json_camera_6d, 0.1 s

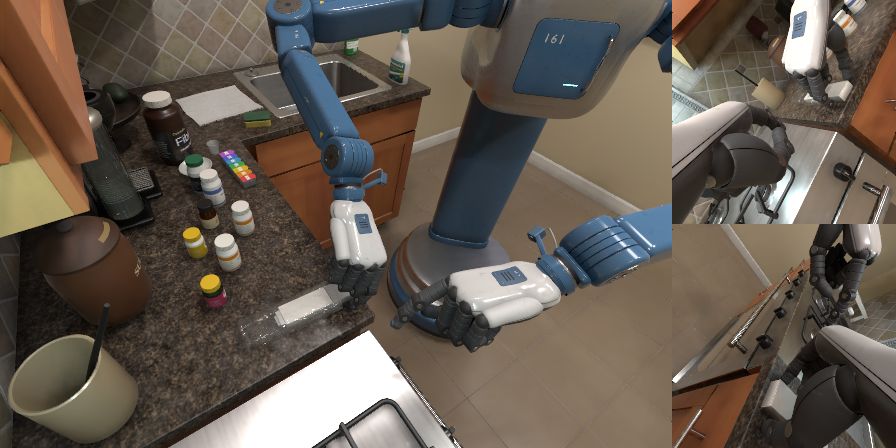R 21 136 744, -32 78 54, 48 62 -62, 37, tips 21 26 177, 22 106 178, 9 62 105, -14 57 93, -31 56 84. L 194 204 602, -32 83 45, 94 24 23, 0, tips 47 -111 134, 41 -156 172, 8 -57 91, -14 -53 83, -31 -53 77. Camera 642, 2 -71 -70
{"right": {"position": [0.021, 0.136, 0.744], "rotation": [0.814, -0.061, 0.577, 0.484, 0.621, -0.617], "gripper": 0.037, "thumb": [0.021, 0.026, 0.177], "index": [0.022, 0.106, 0.178], "middle": [0.009, 0.062, 0.105], "ring": [-0.014, 0.057, 0.093], "little": [-0.031, 0.056, 0.084]}, "left": {"position": [0.194, 0.204, 0.602], "rotation": [-0.084, -0.499, 0.863, 0.944, 0.237, 0.230], "gripper": 0.000, "thumb": [0.047, -0.111, 0.134], "index": [0.041, -0.156, 0.172], "middle": [0.008, -0.057, 0.091], "ring": [-0.014, -0.053, 0.083], "little": [-0.031, -0.053, 0.077]}}

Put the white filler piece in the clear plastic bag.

{"right": {"position": [0.021, 0.130, 0.738], "rotation": [0.815, -0.061, 0.577, 0.483, 0.621, -0.617], "gripper": 0.042, "thumb": [0.021, 0.020, 0.177], "index": [0.021, 0.108, 0.178], "middle": [0.009, 0.062, 0.105], "ring": [-0.014, 0.057, 0.093], "little": [-0.030, 0.056, 0.084]}, "left": {"position": [0.196, 0.203, 0.603], "rotation": [-0.084, -0.499, 0.862, 0.944, 0.237, 0.230], "gripper": 0.000, "thumb": [0.047, -0.111, 0.134], "index": [0.041, -0.156, 0.172], "middle": [0.007, -0.056, 0.092], "ring": [-0.014, -0.053, 0.083], "little": [-0.031, -0.053, 0.078]}}
